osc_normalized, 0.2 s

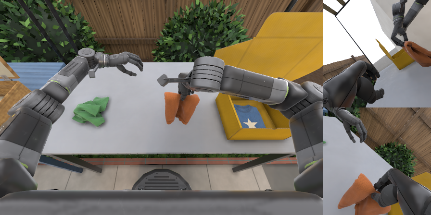R 413 -82 228, 1 0 -100, 100 7 1, 1, tips 15 33 124, 22 49 125, 2 49 126, -13 47 122, -27 49 109. L 589 123 201, 6 -67 -74, -7 74 -67, 33, tips 15 -23 124, 21 -71 125, 4 -71 125, -12 -72 121, -28 -74 109. Base. Head 0 54. Camera 74 1 630, 57 0 -82, 0 -100 0

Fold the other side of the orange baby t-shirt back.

[-0.007, 0.029, -0.135, -0.001, 0.049, 0.011, 1.00, 0.000, 0.000, 0.000, 0.000, 0.000, 0.000, 0.000, 0.000, 0.000, 0.000, 0.000, 0.000, 0.000, 0.000, 0.000, 0.000, 0.000, 0.000, 0.000, 0.000, 0.000, 0.31, 0.000, 0.000, 0.000, 0.000, 0.000, 0.000, 0.000, 0.000, 0.000, 0.000, 0.000, 0.000, 0.000, 0.000, 0.000, 0.000, 0.000, 0.000, 0.000, 0.000]
